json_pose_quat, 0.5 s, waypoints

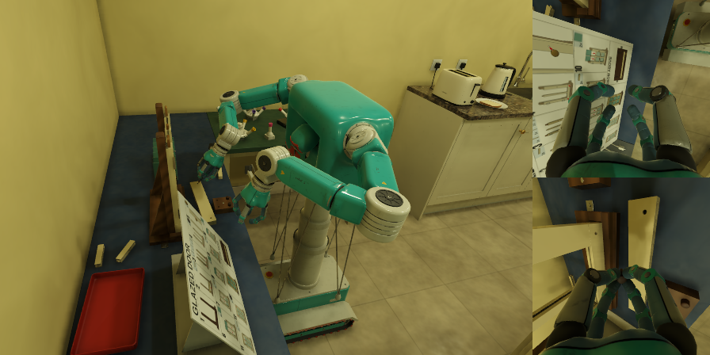R 497 -104 865, 54 4 -84, -63 68 -38, 9, tips 0 -11 123, 12 0 123, 0 11 123, -10 0 123. L 414 300 980, 28 -16 -95, -61 -79 -5, 30, tips 0 22 124, 22 0 123, 0 -22 123, -22 0 123. Base. Camera 596 988 1585, -27 -79 -55, -96 28 7
{"right": {"position": [0.497, -0.104, 0.865], "rotation": [0.265, -0.391, 0.876, -0.097], "gripper": 0.009, "thumb": [0.000, -0.011, 0.123], "index": [0.012, 0.000, 0.123], "middle": [0.000, 0.011, 0.123], "ring": [-0.010, 0.000, 0.123]}, "left": {"position": [0.414, 0.300, 0.980], "rotation": [0.029, 0.934, -0.319, 0.158], "gripper": 0.030, "thumb": [0.000, 0.022, 0.124], "index": [0.022, 0.000, 0.123], "middle": [0.000, -0.022, 0.123], "ring": [-0.022, 0.000, 0.123]}, "base": [0.000, 0.000, 0.000]}

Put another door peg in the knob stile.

{"right": {"position": [0.526, -0.130, 0.850], "rotation": [0.419, -0.361, 0.818, -0.157], "gripper": 0.000, "thumb": [0.000, -0.002, 0.118], "index": [-0.001, 0.000, 0.116], "middle": [0.000, -0.002, 0.116], "ring": [0.003, 0.000, 0.116]}, "left": {"gripper": 0.031, "index": [0.021, 0.000, 0.124]}}
